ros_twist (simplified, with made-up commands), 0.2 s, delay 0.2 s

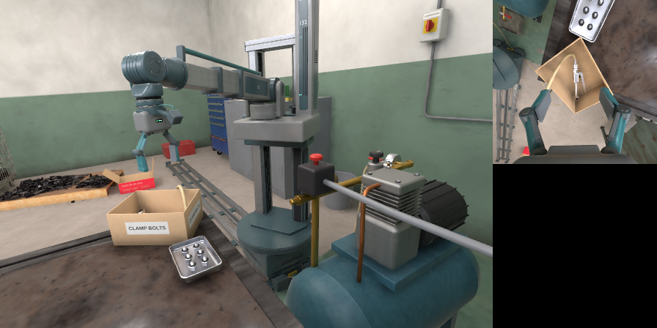R 750 40 197, 0 0 -100, 99 -11 0, 82. Base. Camera 1162 543 366, -82 -49 -29, -50 86 -7

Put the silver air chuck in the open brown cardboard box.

twist: {linear: {x: 0.000, y: 0.000, z: 0.000}, angular: {x: 0.00, y: 0.00, z: 0.00}}
gripper: {position: 0.096}
cmd_vel: {linear: {x: 0.000, y: 0.000}, angular: {z: 0.00}}
